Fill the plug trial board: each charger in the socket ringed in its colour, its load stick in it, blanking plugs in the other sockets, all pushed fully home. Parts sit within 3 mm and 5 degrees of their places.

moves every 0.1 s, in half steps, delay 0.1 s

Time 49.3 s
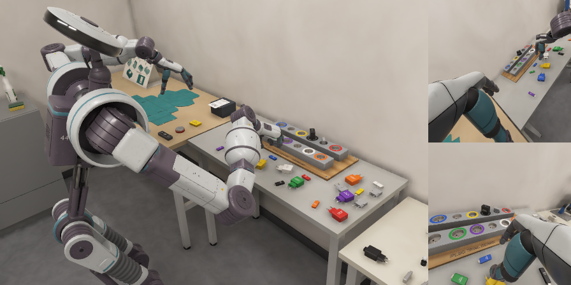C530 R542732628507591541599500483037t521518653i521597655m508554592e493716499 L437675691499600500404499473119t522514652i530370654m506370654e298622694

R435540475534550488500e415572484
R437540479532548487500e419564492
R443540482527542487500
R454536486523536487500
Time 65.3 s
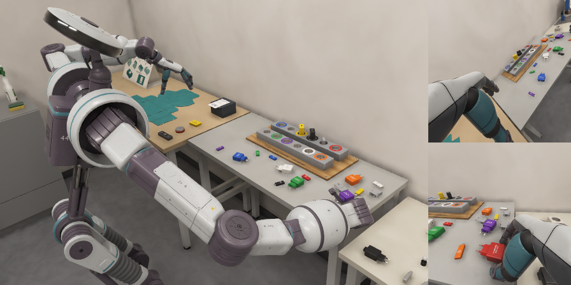C530 R598752522470583548585500553037t521518653i522597655m508554592e495681431 L437675691499600500404499473119t522514652i530370654m506370654e298622694

Ri500495500
Rt500504500i501494500
Rt500504500i501494500
Rt500504500i501494500
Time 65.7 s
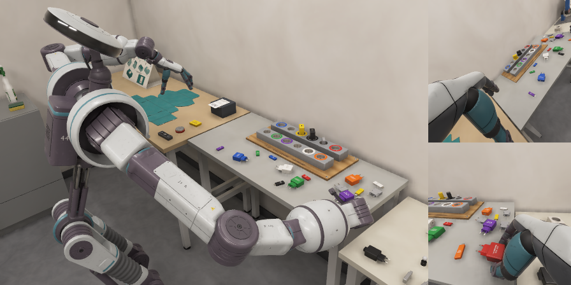C530 R598752522470583548585500553029t522523653i522591655m508554592e495681431 L437675691499600500404499473119t522514652i530370654m506370654e298622694

Rt500504500i500494500
Rt500504500i500498500
Rt500508498i501491498m500500499
Rt501517496i502483495m500500496
Rt501521495i503479494
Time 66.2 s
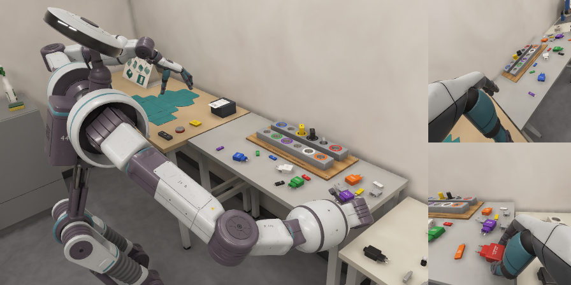C530 R598752522470583548585500553024t522526653i523587655m508554592e495681431 L437675691499600500404499473119t522514652i530370654m506370654e298622694

Rt501514498i502486497m500500496
Rt500510498i501491498m500500496
Rm500500496
Rm500500496
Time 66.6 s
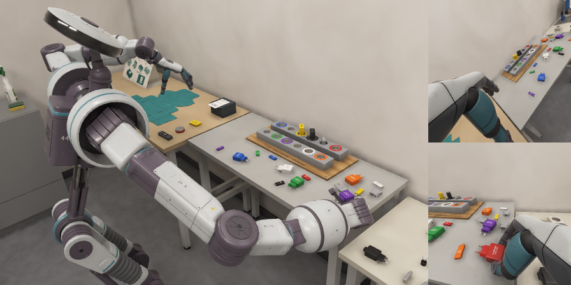C530 R598752522470583548585500553023t522526653i523585655m509554587e495681431 L437675691499600500404499473119t522514652i530370654m506370654e298622694

Rm500500496
hold
Rt501510499m500500496
R501494502
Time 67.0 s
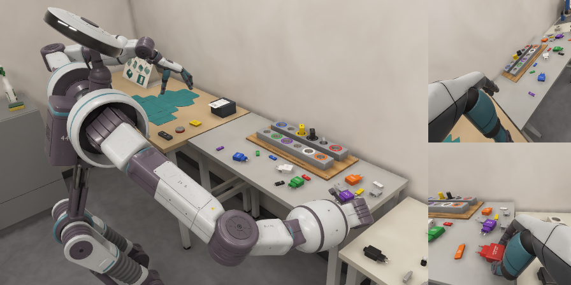C530 R598752522470583548585500553024t521526653i522586654m509554582e495681431 L437675691499600500404499473119t522514652i530370654m506370654e298622694

R501486506497498499500
R504472518494496496500m500502498
R506462537488492493500e522472510
R511452566480486485500t501512498i501489498
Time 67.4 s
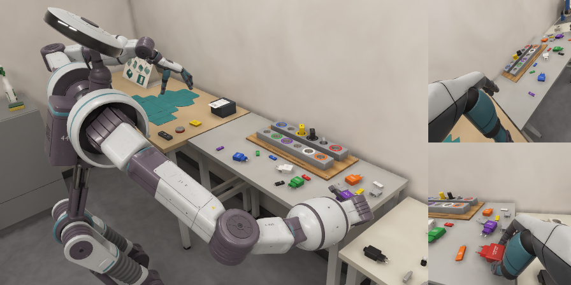C530 R599749524470584546584500554024t521526653i522586654m509555579e496680431 L437675691499600500404499473119t522514652i530370654m506370654e298622694

R515446593470480479500
R516450610466476474500t502514497i502486497
R517452616464474470500t502517497i503484496
R516458619465474468500t502519496i503481495
